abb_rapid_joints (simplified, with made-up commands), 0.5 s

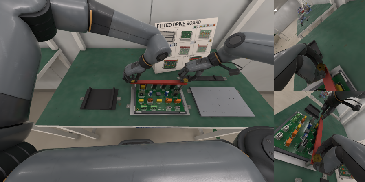R joints 71 110 -75 125 134 -52 -57, 446 -296 83, 1 0 -100, 29 96 0, 18, tips 16 29 123, 25 66 125, 6 62 124, -14 42 56. L joints 115 27 -106 86 -73 99 -23, 460 3 84, 1 0 -100, -6 -100 0, 19, tips 17 -30 123, 25 -66 125, 6 -65 124, -14 -43 56. Torso joints 544. Base. Head -3 56. Camera 122 -4 474, 55 -3 -83, -5 -100 0
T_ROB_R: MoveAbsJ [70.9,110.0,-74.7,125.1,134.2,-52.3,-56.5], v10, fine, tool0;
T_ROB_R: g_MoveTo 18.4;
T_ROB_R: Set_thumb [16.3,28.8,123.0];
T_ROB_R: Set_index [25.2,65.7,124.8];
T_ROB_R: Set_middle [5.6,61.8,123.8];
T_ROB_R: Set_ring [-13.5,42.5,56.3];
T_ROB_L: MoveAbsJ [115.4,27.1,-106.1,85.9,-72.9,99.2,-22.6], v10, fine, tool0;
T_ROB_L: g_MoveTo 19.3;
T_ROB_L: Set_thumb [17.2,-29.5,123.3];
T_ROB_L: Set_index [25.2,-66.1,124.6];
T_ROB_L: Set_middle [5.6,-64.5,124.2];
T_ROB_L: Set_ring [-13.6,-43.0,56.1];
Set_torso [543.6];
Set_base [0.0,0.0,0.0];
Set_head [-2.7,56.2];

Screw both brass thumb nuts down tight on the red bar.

T_ROB_R: MoveAbsJ [70.9,104.7,-73.7,118.9,137.9,-62.1,-69.2], v50, fine, tool0;
T_ROB_R: g_MoveTo 22.9;
T_ROB_R: Set_thumb [17.0,26.3,123.4];
T_ROB_R: Set_index [25.3,68.5,124.7];
T_ROB_R: Set_middle [5.6,64.7,123.8];
T_ROB_R: Set_ring [-13.3,41.7,56.9];
T_ROB_L: MoveAbsJ [113.4,26.1,-106.4,80.8,-67.7,102.2,-14.8], v50, fine, tool0;
T_ROB_L: g_MoveTo 23.9;
T_ROB_L: Set_thumb [17.3,-26.7,123.4];
T_ROB_L: Set_index [25.3,-68.9,124.6];
T_ROB_L: Set_middle [5.6,-67.1,124.4];
T_ROB_L: Set_ring [-13.4,-42.4,56.6];
